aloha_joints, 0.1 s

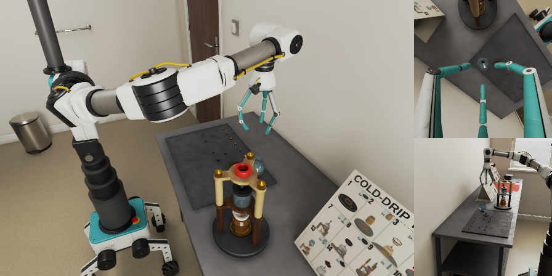R joints 121 51 -109 69 -75 97 91, 617 -357 1039, -1 1 -100, -26 96 1, 66, tips 0 -39 200, 34 20 199, -34 20 199. Torso joints 288. Base. Camera 230 -982 1497, 25 78 -57, 94 -34 -5
[2.113, 0.899, -1.906, 1.212, -1.317, 1.699, 1.585, 0.38, 0.000, -0.039, 0.200, 0.034, 0.020, 0.199, -0.034, 0.020, 0.199, 0.288, 0.000, 0.000, 0.000]

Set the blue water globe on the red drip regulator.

[2.014, 0.858, -1.920, 1.222, -1.333, 1.573, 1.626, 0.38, 0.000, -0.039, 0.200, 0.034, 0.019, 0.199, -0.034, 0.020, 0.199, 0.288, 0.000, 0.000, 0.000]
